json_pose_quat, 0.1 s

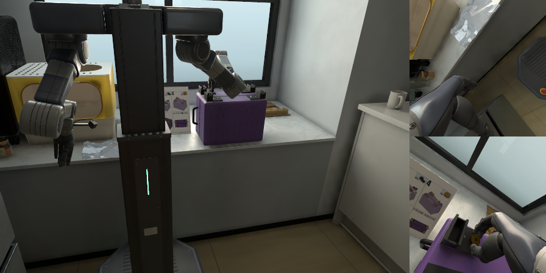R 597 -457 962, 1 3 -100, 99 -17 0, 19, tips 15 30 124, 24 64 125, 7 63 125, -10 40 62, -21 40 56. L 127 305 812, -44 26 -86, -90 -4 44, 96, tips 15 12 123, 21 -106 124, 4 -106 125, -13 -107 122, -28 -104 102. Base. Camera -968 47 1392, 87 -26 -41, -27 -96 3
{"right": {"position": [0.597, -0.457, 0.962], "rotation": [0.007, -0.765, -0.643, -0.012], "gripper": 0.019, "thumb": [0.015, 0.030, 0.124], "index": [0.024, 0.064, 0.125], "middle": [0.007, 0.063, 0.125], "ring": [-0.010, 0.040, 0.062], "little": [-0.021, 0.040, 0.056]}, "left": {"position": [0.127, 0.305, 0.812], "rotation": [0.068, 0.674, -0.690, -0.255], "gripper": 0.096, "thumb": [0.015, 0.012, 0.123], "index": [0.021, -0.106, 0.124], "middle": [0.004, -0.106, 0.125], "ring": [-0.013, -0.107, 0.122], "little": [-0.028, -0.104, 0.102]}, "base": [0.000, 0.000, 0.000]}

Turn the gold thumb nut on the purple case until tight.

{"right": {"position": [0.598, -0.456, 0.961], "rotation": [0.006, -0.856, -0.517, -0.013], "gripper": 0.004, "thumb": [0.017, 0.050, 0.117], "index": [0.022, 0.055, 0.122], "middle": [0.006, 0.053, 0.121], "ring": [-0.010, 0.040, 0.060], "little": [-0.020, 0.041, 0.055]}, "left": {"position": [0.128, 0.305, 0.812], "rotation": [0.069, 0.674, -0.690, -0.255]}}
